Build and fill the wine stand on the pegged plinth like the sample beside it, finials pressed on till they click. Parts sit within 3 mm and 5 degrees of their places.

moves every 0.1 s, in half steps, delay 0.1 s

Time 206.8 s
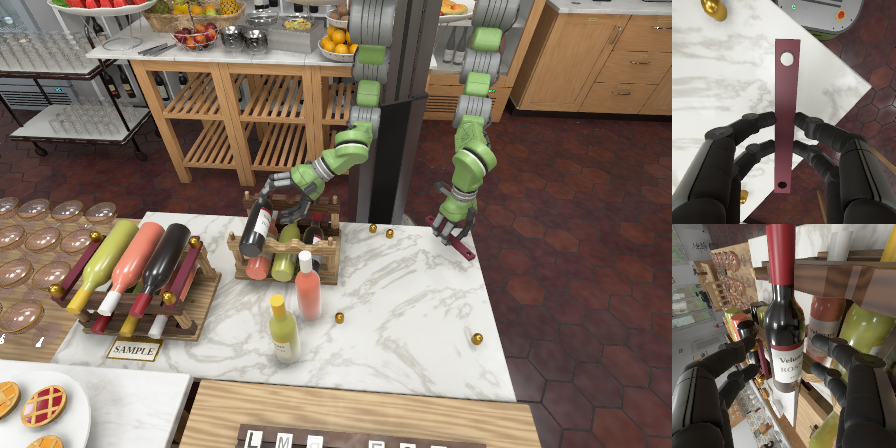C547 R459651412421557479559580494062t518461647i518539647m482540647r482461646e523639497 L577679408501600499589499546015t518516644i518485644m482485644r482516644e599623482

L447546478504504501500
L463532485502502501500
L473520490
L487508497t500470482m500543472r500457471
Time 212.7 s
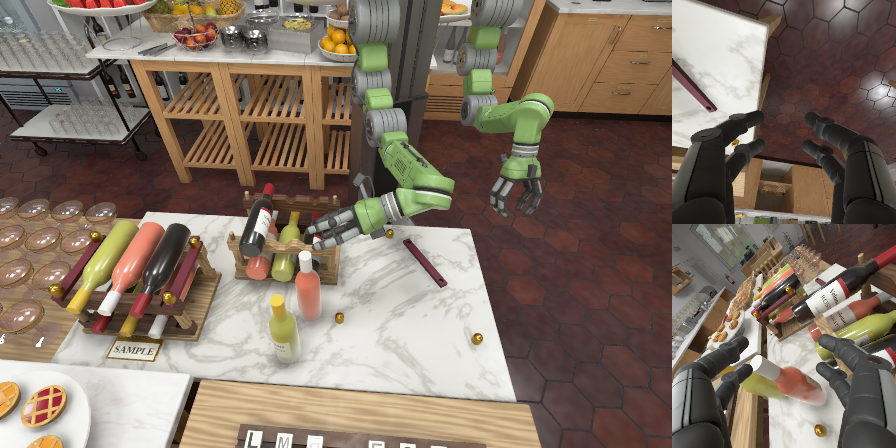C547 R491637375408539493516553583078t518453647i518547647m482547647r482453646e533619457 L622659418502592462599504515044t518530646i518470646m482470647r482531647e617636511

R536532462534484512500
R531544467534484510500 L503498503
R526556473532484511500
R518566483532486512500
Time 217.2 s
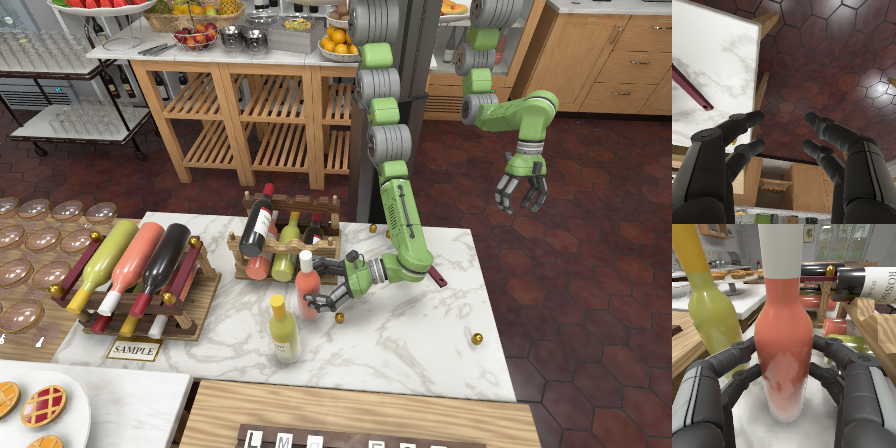C547 R483671363404524487487500599049t518468646i518533646m482534646r482468646e533620439 L624658418503592461599503514044t518530646i518470646m482470647r482531647e618636512

hold
hold
hold
R503496505
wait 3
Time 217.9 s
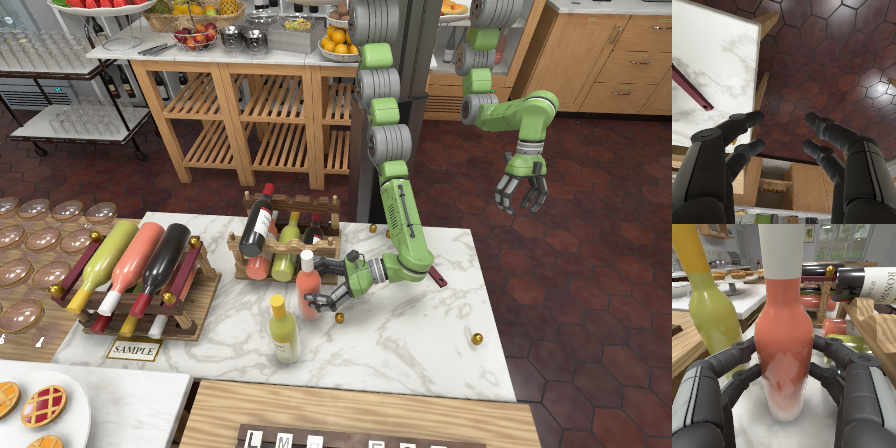C547 R483671363404524487487500599049t518468646i518533646m482534646r482468646e533621439 L624658418503592461599503514044t518530646i518470646m482470647r482531647e618636512

R501486504
R501472504498500499500
R500446502491504496500
R500428502482508494500 L501498504
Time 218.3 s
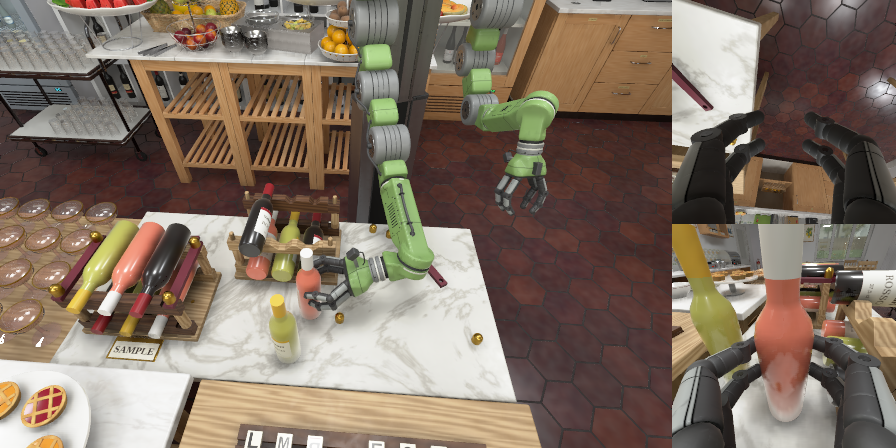C547 R483669363404525487487501599049t518468646i518533646m482534646r482468646e533621441 L624659418503592461599503514044t518530646i518470646m482470647r482531647e618636512

R502418501473510492500
R503420503469512491500
R501422504466514490500
R500430506466516488500
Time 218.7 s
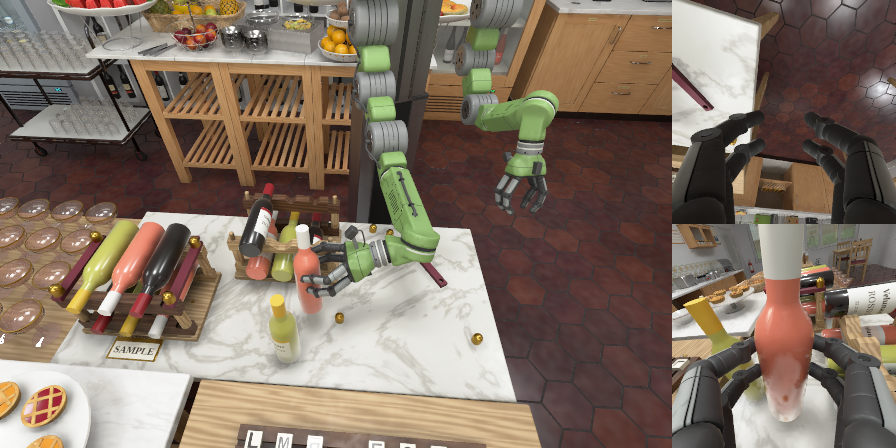C547 R483654363405529490495519598049t518468646i518533646m482534646r482468646e532621445 L624658418503592461599503514044t518530646i518470646m482470647r482531647e618636512

R497434513466516488500
R493440522466516488500
R490452535464516489500
R487462545464516489500
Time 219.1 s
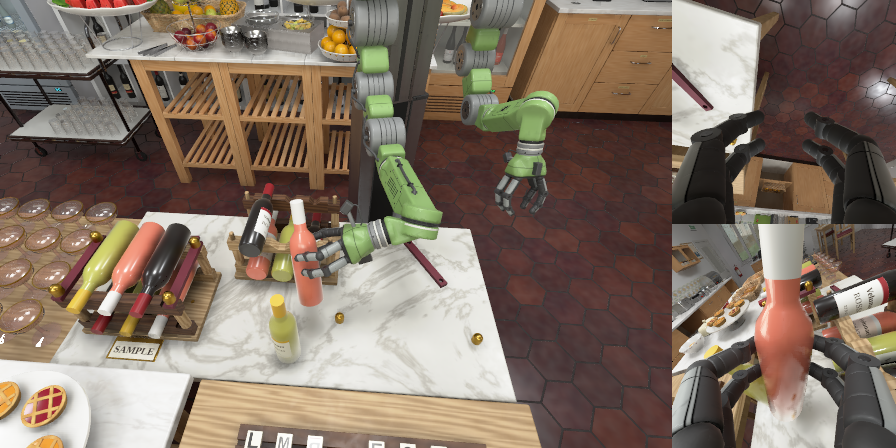C547 R482642366407536492509542590049t518468646i518533646m482534646r482468646e531620447 L624659418503592461599503514044t518530646i518470646m482470647r482531647e618636512

R484472551466514490500
R482476552466514490500
R485484553466516488500
R484486551466516488500
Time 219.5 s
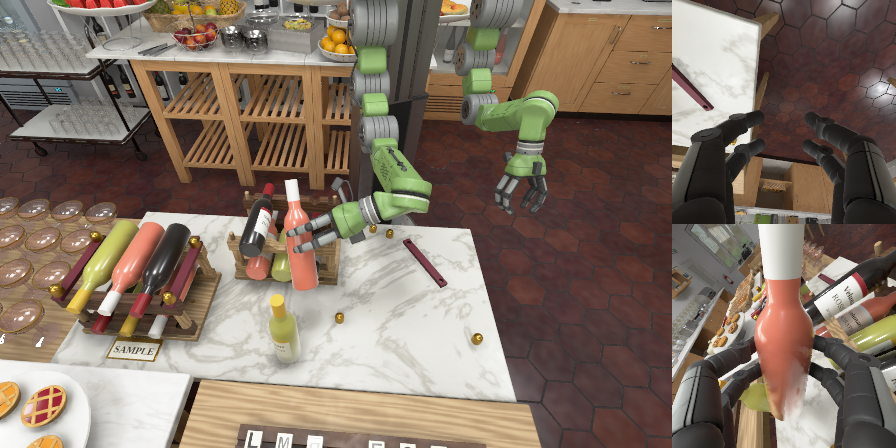C547 R479638375410542492522561576049t518468646i518533646m482534646r482468646e529624456 L624658418503592461599503514044t518530646i518470646m482470647r482531647e618636512

R483490554466516488500
R483492554466516488500
R483494554466516490500
R483496554468516489500
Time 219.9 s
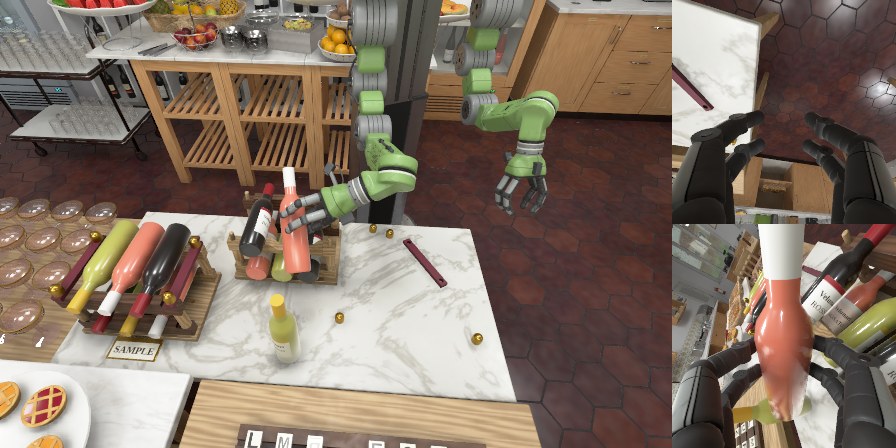C547 R475637386413548490535575556049t518469646i518534646m482534646r482468646e526628465 L624658418503592461599503514044t518530646i518470646m482470647r482531647e618636512

R481498556466516488500
R481502556466516488500
R482508558466514488500
R481514556466514488500
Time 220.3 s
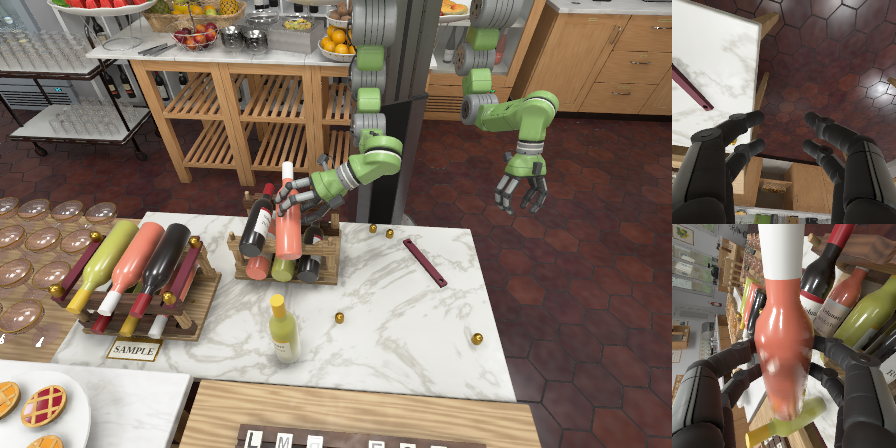C547 R471638396416553487547582533049t518469646i518534646m482534646r482468646e524632475 L624658418503592461599503514044t518530646i518470646m482470647r482531647e618636512

R483524556466516488500
R486534549466516490500
R491540537471514491500
R494540526475510492500
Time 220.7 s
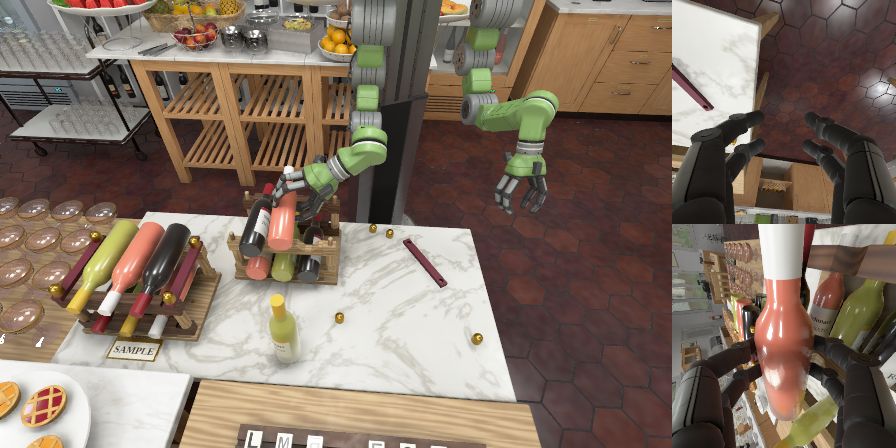C547 R467645406420557482556582508049t518469646i518534646m482534646r482468646e523637487 L624658418503592461599503514044t518530646i518470646m482470647r482531647e618636512

R498532515482508494500
R500524508488506495500
R503510503493504498500
hold
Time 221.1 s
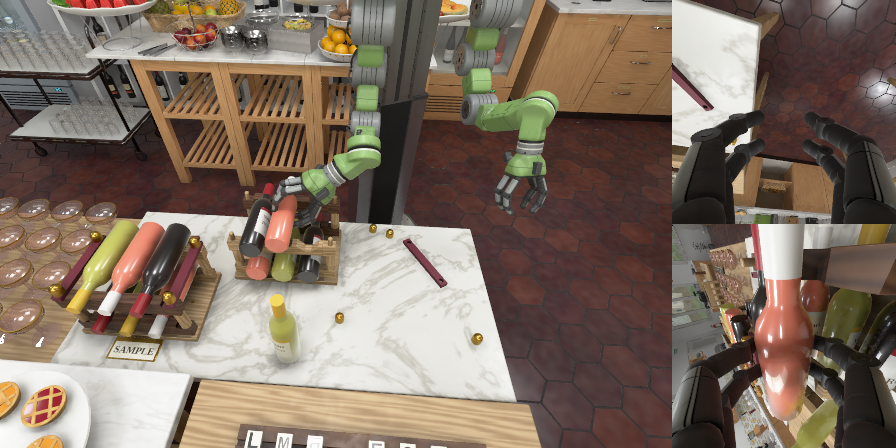C547 R466652408421559480560580496049t518469646i518534646m482534646r482468646e523641493 L624658418503592461599503514044t518530646i518470646m482470647r482531647e618636512

R503494503
hold
R501496504498498500500
R501502504
R503510503
